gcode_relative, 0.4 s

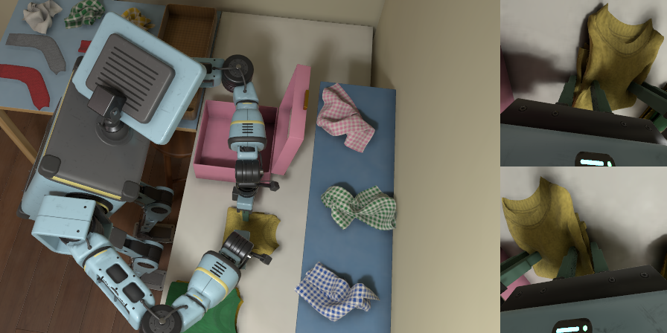R 474 -160 798, 1 26 -97, 0 -97 -26, 27. L 472 -33 799, 1 -26 -97, -2 -97 26, 29. Base. Camera 578 -639 2399, -7 43 -90, 99 13 -1

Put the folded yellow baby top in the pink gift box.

T1 G91 G1 X0.0 Y4.1 Z-0.1 A0.0 B0.0 C0.0 S17.9
T2 G91 G1 X-0.3 Y-4.7 Z0.2 A0.2 B-0.2 C-0.2 S18.8
